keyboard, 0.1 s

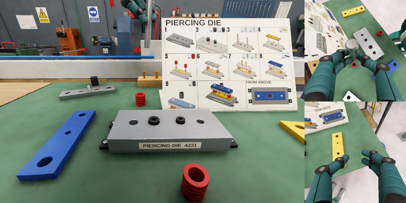R 412 75 65, 19 72 67, 96 1 -28, 30, tips 0 -24 146, 12 23 147, -12 23 146. L -16 -47 381, 49 82 -31, -54 0 -84, 7, tips 0 11 145, 12 -14 146, -12 -12 146. Base. Head 46 26. Camera 1052, 0 44 90, 100 0 0

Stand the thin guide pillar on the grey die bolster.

L> d16 f11 s19 k1 l1 x7 index 0 1 -1 middle 0 -1 0
